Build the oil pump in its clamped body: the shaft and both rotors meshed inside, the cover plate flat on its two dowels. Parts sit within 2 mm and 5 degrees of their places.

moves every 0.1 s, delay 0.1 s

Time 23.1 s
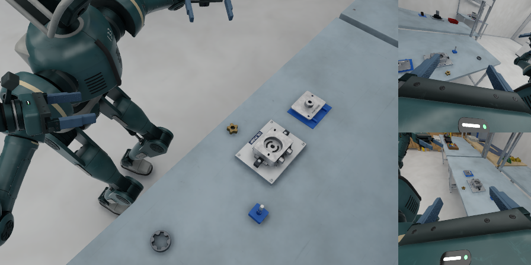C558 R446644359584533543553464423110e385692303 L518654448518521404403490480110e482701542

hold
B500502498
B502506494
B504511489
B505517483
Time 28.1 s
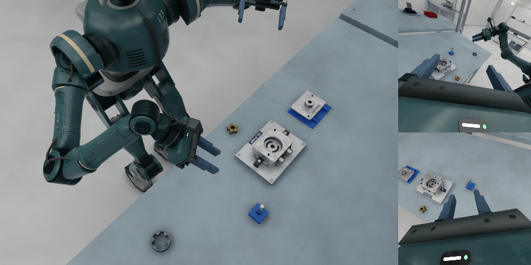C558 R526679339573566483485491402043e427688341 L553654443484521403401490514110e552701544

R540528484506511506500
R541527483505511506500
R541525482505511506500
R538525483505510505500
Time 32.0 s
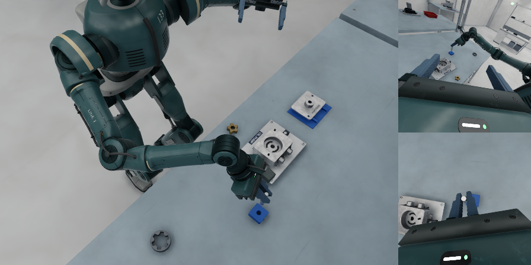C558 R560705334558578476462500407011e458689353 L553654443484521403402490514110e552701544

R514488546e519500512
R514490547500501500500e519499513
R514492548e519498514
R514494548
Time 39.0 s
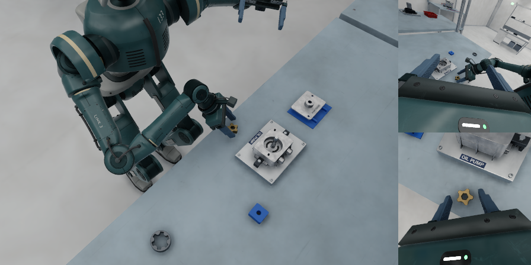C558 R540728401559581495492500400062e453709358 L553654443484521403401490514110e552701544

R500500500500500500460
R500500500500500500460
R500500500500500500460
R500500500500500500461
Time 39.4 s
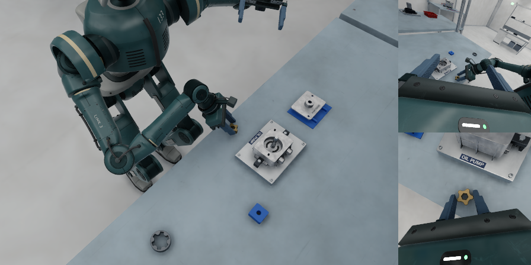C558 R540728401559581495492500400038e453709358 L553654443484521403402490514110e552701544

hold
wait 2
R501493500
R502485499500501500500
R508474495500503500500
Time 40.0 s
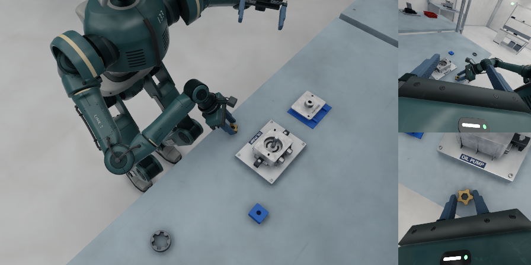C558 R540726401559581495491500400038e454707358 L553654443484521403402490514110e552701544

R516466489500505500500
R526466482500508500500
R533470477500510500500
R536474475499511500500
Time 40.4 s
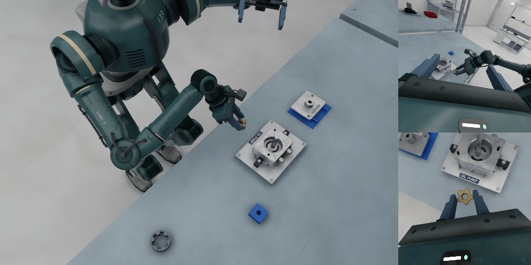C558 R549712395558581490482500402038e464698360 L553654443484521403401490514110e552701544

R537476474499512499500
R537480474500512499500
R534485475500511499500
R526492481499509499500
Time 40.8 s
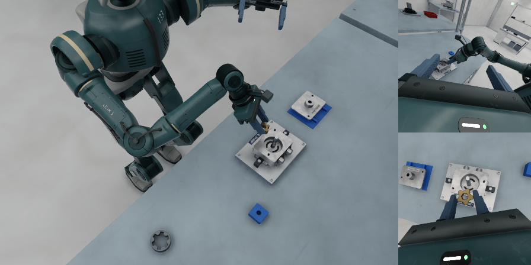C558 R565703384555581480465500406038e474688366 L553654443484521403401490514110e552700544

R516497488499506499500
R508499495
hold
R500500500
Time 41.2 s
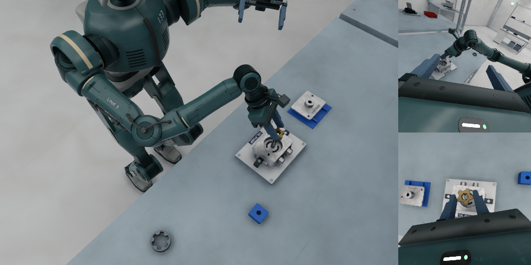C558 R571701380554580475458500409038e476686368 L553654443484521403401490514110e552700544

hold
R500501500
R500504500
R500508500
R500511500e499510502
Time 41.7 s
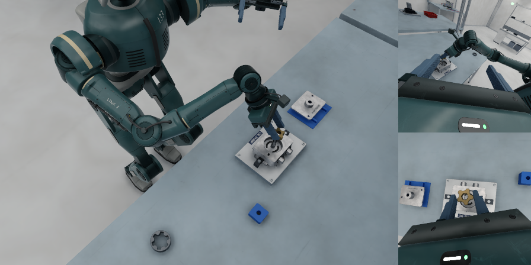C558 R571703380554580475459500409038e476687368 L553654443484521403402490514110e552701544

R500513500
R500517501
R500521500
R500520500
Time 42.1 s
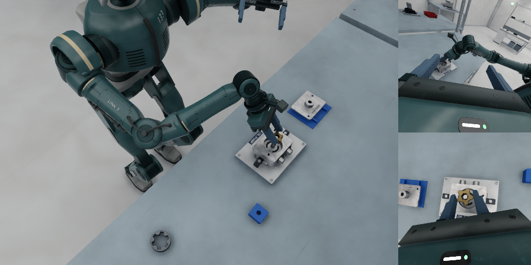C558 R571709380554580475459500409038e475692369 L553654443484521403401490514110e552701544

R499516500
R499511500
R500508500
R500505500
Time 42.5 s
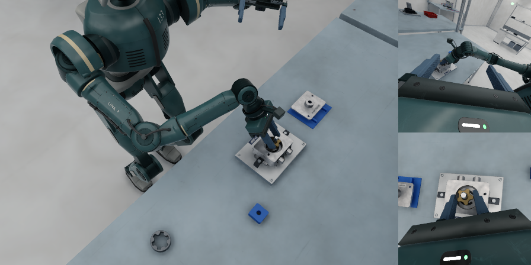C558 R571716380554580475459500409038e474695369 L553654443484521403402490514110e552701544

hold
hold
hold
R500499500500500500512
hold
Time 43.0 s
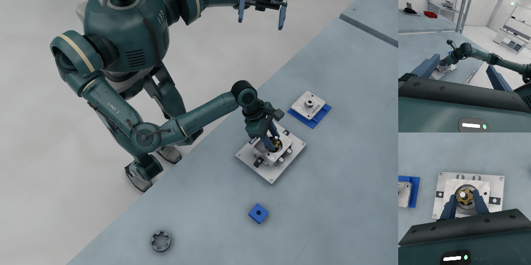C558 R571717380554580475459500409038e474695369 L553654443484521403402490514110e552701544

hold
hold
hold
hold
hold
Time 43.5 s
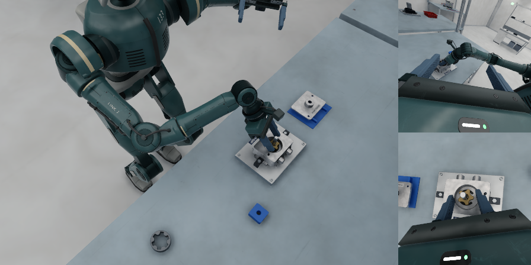C558 R571717380554580475459500409050e474695369 L553654443484521403401490514110e552701544

R500494500
R500485500
R498474498
R493470493500501501530
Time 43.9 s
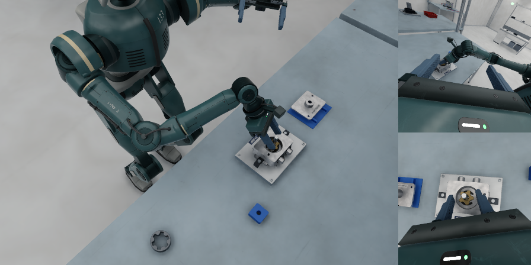C558 R571710379554580475459500409050e475692368 L553654443484521403402490514110e552701544

R480476482500504500500
R468488472500507500500
R462498466500508500500
R461503465500508500500
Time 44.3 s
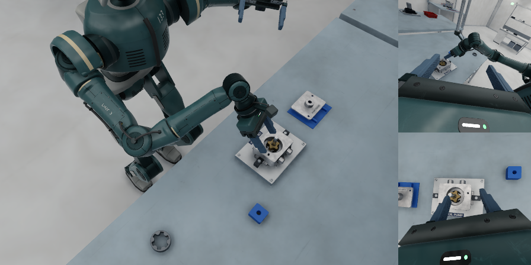C558 R559704369552580471451500413077e466690360 L553654443484521403402490514110e552701544

R460505465500508500500
R460505465500508500500
R461505466500508501500e466510484
R461505466500508501500
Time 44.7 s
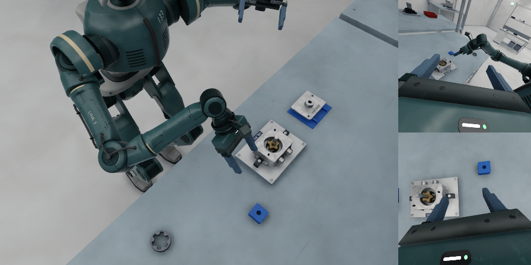C558 R542706353548580465441500419080e451694351 L553654443484521403402490514110e552701544

R460505465500508500500
R460504465500507500500
R460504465500507500500
R460505466500508500500
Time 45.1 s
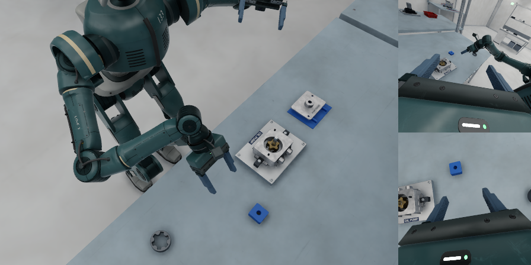C558 R524708338544580460432500426080e434696345 L553654443484521403402490514110e552701544

R460505466500508501500
R460504465500508501500
R461504466500508500500
R461505466500508500500
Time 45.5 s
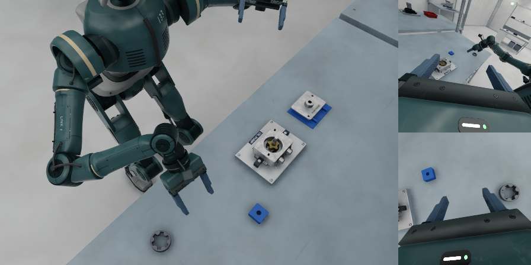C558 R507710323539580455424500435080e417696343 L553654443484521403402490514110e552701544

R459505465500508500500
R460505466500508500500
R463506469500507500500
R468508473500506500500
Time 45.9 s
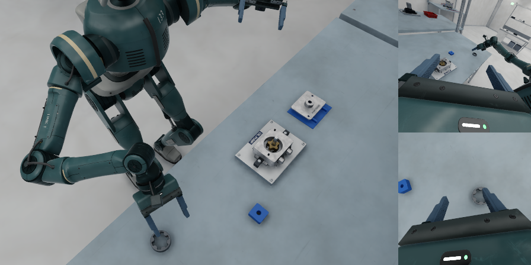C558 R490712308534580451417500444080e401693344 L553654443484521403402490514110e552701544

R480512483500504501500
R492513493
R499509499
hold
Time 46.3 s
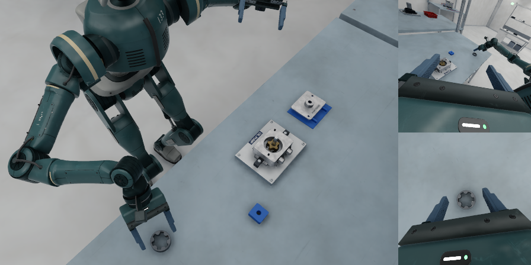C558 R485717303531580449415500447080e397693345 L553654443484521403402490514110e552701544

hold
hold
R501505500
R502512500
R502520501
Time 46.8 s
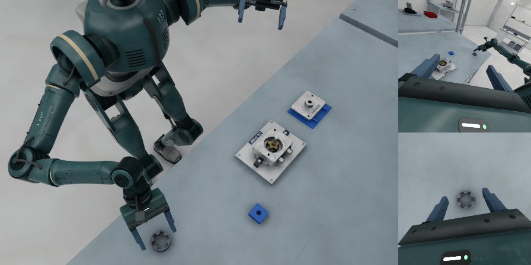C558 R485718303531580449415500447080e397694345 L553654443484521403401490514110e552701544

R501523501
R501521500
R500515500500500499500
R500508500
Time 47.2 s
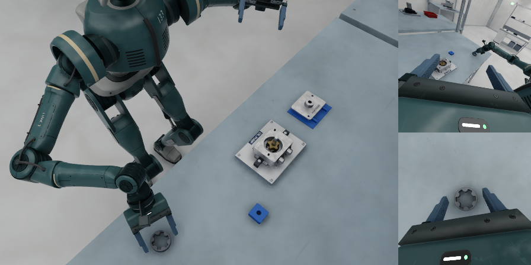C558 R486727303531580449415500447080e396697346 L553654443484521403401490514110e552701544

hold
hold
hold
R500499500500500500460
R500499500500500500460
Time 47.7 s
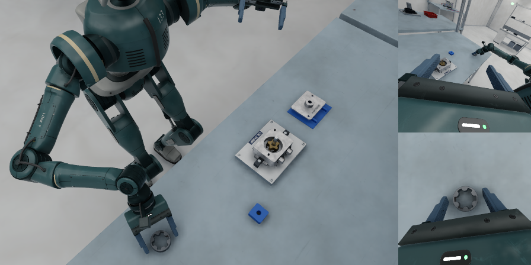C558 R486728303532580449415500447079e395697346 L553654443484521403401490514110e552701544

R500500500500500500460
R500500500500500500460
R500500500500500500460
R500500500500500500490
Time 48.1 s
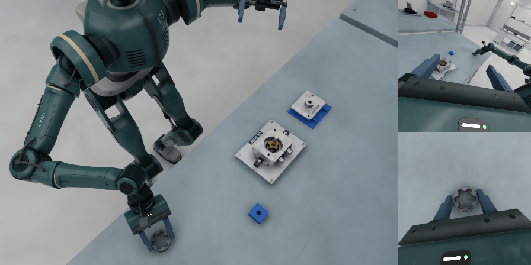C558 R486728303532580449415500447057e395697346 L553654443484521403402490514110e552701544

R500500500500500500490
R500500500500500500490
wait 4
R501493501
R504486503500499500500
R515481512499496500500
R527480522500492500500
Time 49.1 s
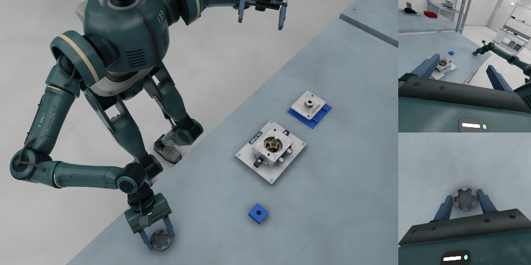C558 R487724304532580450416500446057e398696345 L553654443484521403402490514110e552701544

R536483530500489500500
R540487534500488500500
R542489535500488500500
R542489535500487500500
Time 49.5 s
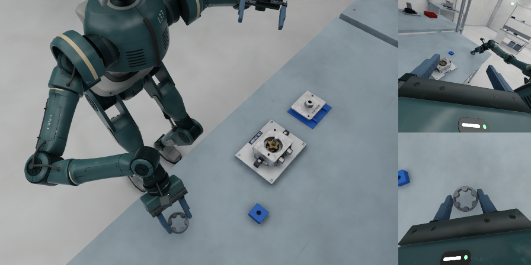C558 R503718318540580456426500433057e412699344 L553654443484521403401490514110e552700544

R542489535500487499500
R541490535500487499500
R541490535500487500500
R542489536500487500500
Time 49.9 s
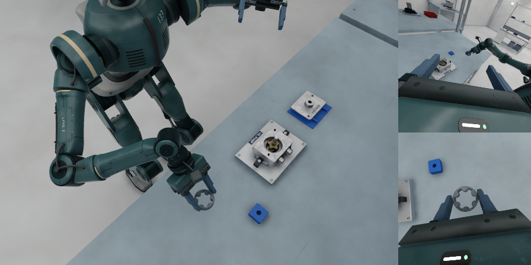C558 R521713334548580464440500420057e428699345 L553654443484521403401490514110e552700544

R542489535500488499500
R541489535500488499500
R540489536500487500500
R540489536500487500500
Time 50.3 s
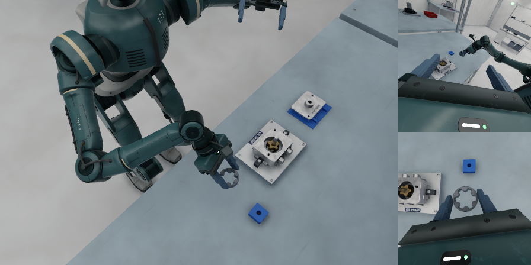C558 R539709349554580474456500410057e445697349 L553654443484521403401490514110e552700544

R541489535500487499500
R541490535500487499500
R540490536501487500500
R539491536500488500500
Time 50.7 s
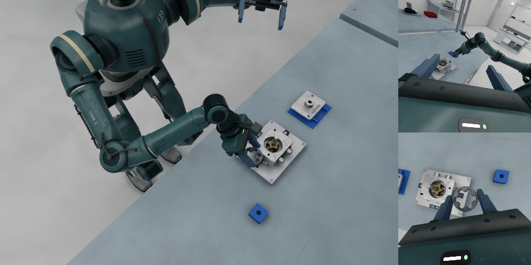C558 R556704365558580485475500403057e461692356 L553654443484521403401490514110e552700544

R537495533500489499500
R531503527500490499500
R519514517500494500500
R508523508500497500500
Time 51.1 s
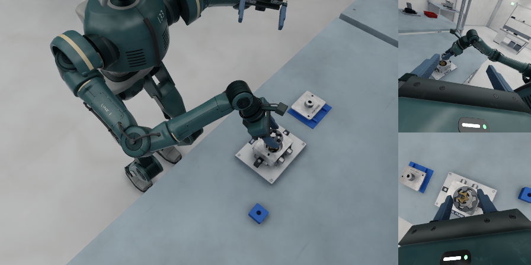C558 R571704379560580494491500400057e471689364 L553654443484521403401490514110e552700544

R502523501
R500518499
R499509500
R499503500
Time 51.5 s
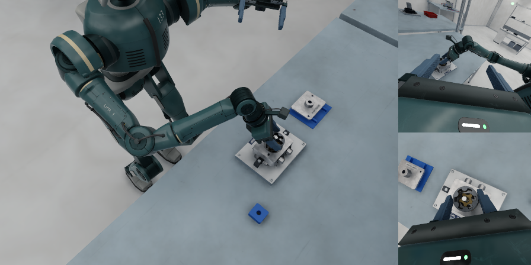C558 R572713380560580495492500400057e470694365 L553654443484521403401490514110e552701544

hold
hold
R499502499
R499505499
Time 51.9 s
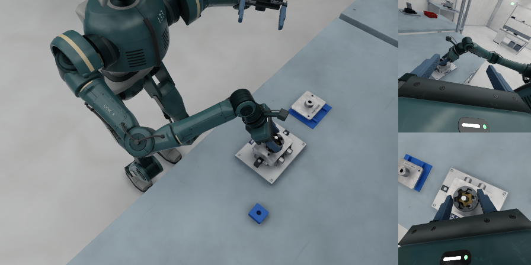C558 R572714379560580495492500400057e470694364 L553654443484521403402490514110e552701544

R499506499
R500505499
R500504500
R500504500
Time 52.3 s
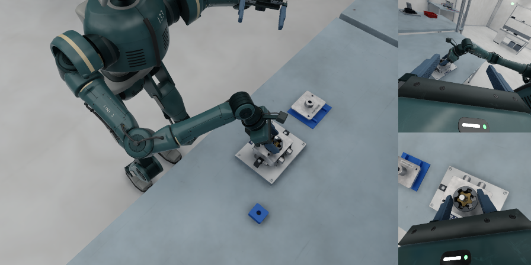C558 R572716379560580495492500400057e470695364 L553654443484521403402490514110e552701544

hold
hold
hold
R500500500500500500512
hold
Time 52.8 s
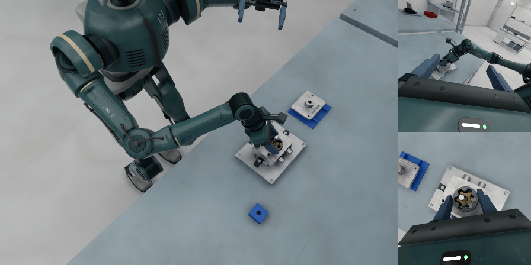C558 R572717379560580495492500400058e469695364 L553654443484521403402490514110e552701544

hold
hold
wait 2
R500494500 L507502497501496500460
R499487500 L515505493503491499460
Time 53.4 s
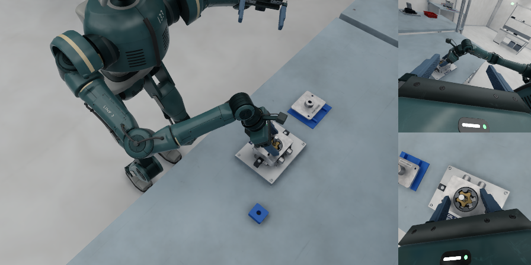C558 R572716379560580495492500400069e470695364 L554654443485521403401490513110e552700544

R496476498 L528509486505483499460
R493470494 L538512481507476499460
R488476490500501500500 L536513483507476500464e502453515
R485486488 L529513489506479500500e504469504
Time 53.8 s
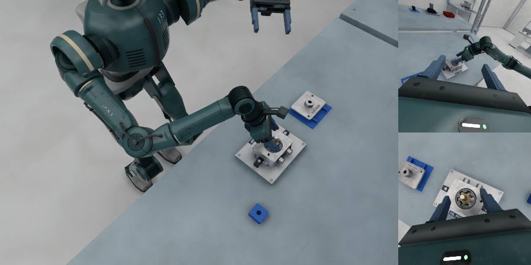C558 R570706377560580495492500400069e469690362 L567659437512529405402491485077e553684550

R484491488501501501500 L526512492505481500500e511495486
R482491487 L527513492505481501500e517513472
R475493481500501501500 L533522490508473503500e524521454
R466494474500502501500 L539530489511463505500
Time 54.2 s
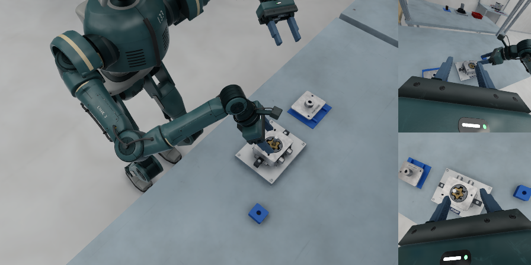C558 R562702372559581495490500400069e462690356 L579665433538538416411492456054e560687539

R461494471500502501500 L537533491510458507500
R460494471500502501500e467505483 L532535495510457508500
R460494472 L525537498509457510500e513497440
R461494471500502501500 L520538500507457511500e510483451
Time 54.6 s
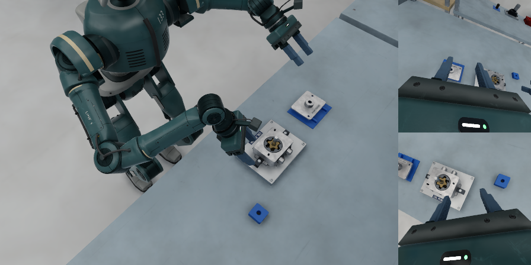C558 R545699359558581493487500401069e447692348 L594680430573554458453495412054e568691511

R466495475 L516533502505461511500e506481459
R472495480501501501500 L512528501503466510500e504477467
R477496483501501501500 L510527499501467510500e503466471
R482497486500501501500 L512529499499463512500e501459470
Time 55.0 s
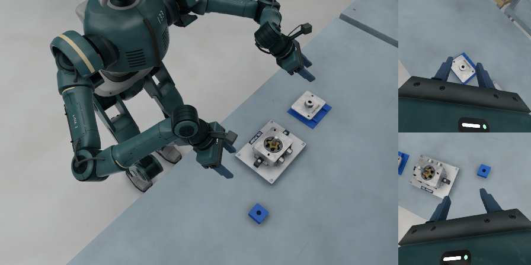C558 R531697349557582492485500401069e435691344 L601693430574567505508498400054e571679496

R488499491 L514531499498461512500e497471464
R495499496e497499499 L514533497496462511500e493485462
Re500500500 L512532495496468509500e492492467
R500500500e500500500 L508524497497482505500e495495481
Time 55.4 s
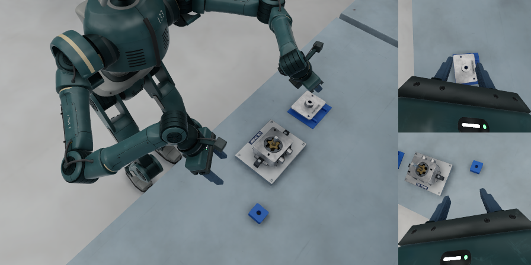C558 R527696345557582491485500401069e433691343 L607707429549578538561500421054e568670481

L503516499498494502500e498496496
L500508500e500498501
Le500500502
hold
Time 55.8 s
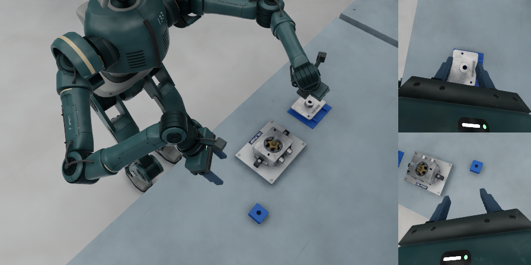C558 R527696345557582491485500401069e433692343 L609712429543580541569500428054e568669479

hold
L502506499500499500500e499498498
L503514498500497500500e498499493
L504521498500496500500e498506491
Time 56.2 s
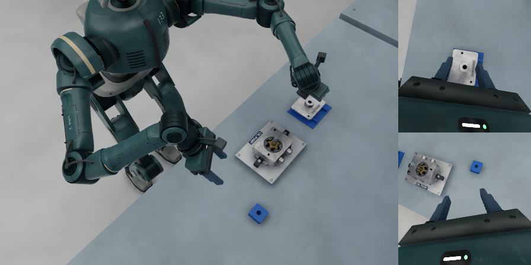C558 R527696345557582491485500401069e433692343 L609714428542581542570500429054e568669478

L504525499500497500500e499512493
Re499499499 L502523499e499510496
L500517499
L500508500500500500500
